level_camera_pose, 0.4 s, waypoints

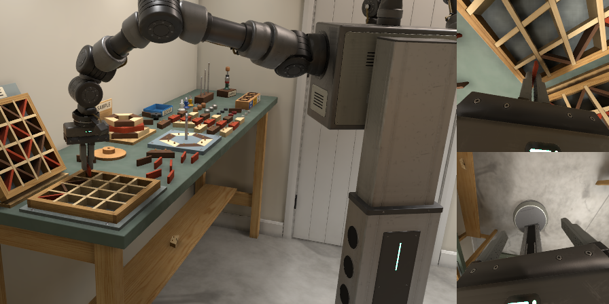R 498 202 1654, 0 100 0, 98 0 18, 110. L -368 446 1225, -4 100 7, -88 0 -48, 6. Base. Camera 505, 1 30 95, 100 -5 0
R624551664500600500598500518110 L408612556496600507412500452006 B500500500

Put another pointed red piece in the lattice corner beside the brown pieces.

R625551664 L408613556496600507412500452000
